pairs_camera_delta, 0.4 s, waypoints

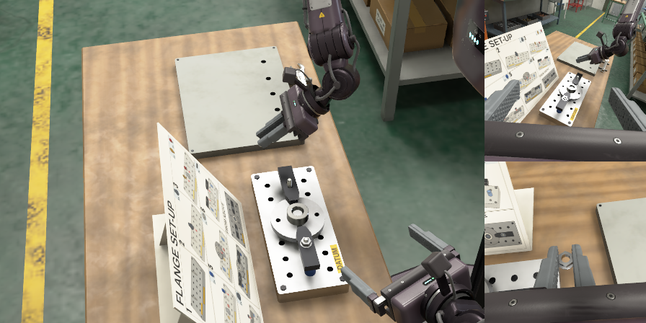R 46 -50 1607, -73 53 42, -11 -71 70, 16. L 201 133 1081, -45 -39 80, 85 -47 25, 110. Base. Camera 1208, -4 -70 -71

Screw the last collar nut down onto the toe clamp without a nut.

R: position x=+41 y=+45 z=-49 rotation rx=-1.2 ry=-11.3 rz=-11.3 grip=-16 | L: position x=+1 y=-2 z=+1 rotation rx=-0.2 ry=+0.0 rz=+0.0 | base forward=+0 left=+0 turn_left=+0.0
